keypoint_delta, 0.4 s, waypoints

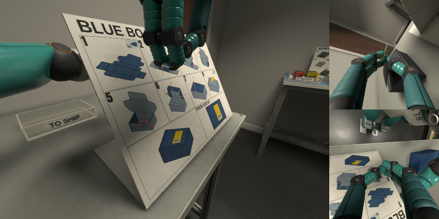R 8 1 155, -27 91 -32, -58 -42 -69, 0, tips 0 -5 144, 12 3 146, -12 5 146. L -80 71 460, 57 22 79, 18 91 -38, 0, tips 0 7 145, 12 -6 146, -12 -5 147. Base. Head -38 24. Camera 1066, 0 41 91, 100 0 0

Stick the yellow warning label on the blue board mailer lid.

R500500500t500502499i500498500m500500499 L492489498503498500501498501t500486493i500512495m500513494 B500500500 E500500
